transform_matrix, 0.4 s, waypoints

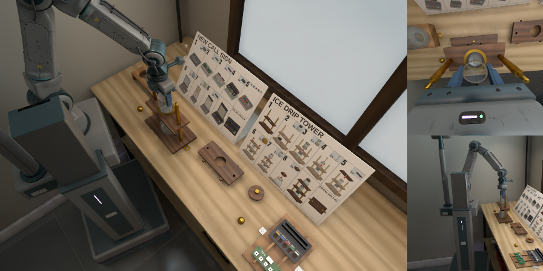R -20 -372 224, 0 -2 -100, -97 -24 1, 53. Base. Camera -742 -202 1095, 49 -23 -84, -43 -90 -1
matrix: 0.241 -0.970 -0.005 -0.020 -0.970 -0.241 -0.021 -0.372 0.019 0.010 -1.000 0.224; gripper: 0.053
base: 0.000 0.000 0.000

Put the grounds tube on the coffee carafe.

matrix: 0.243 -0.970 0.003 -0.020 -0.970 -0.243 -0.006 -0.372 0.006 -0.001 -1.000 0.214; gripper: 0.047
base: 0.000 0.000 0.001
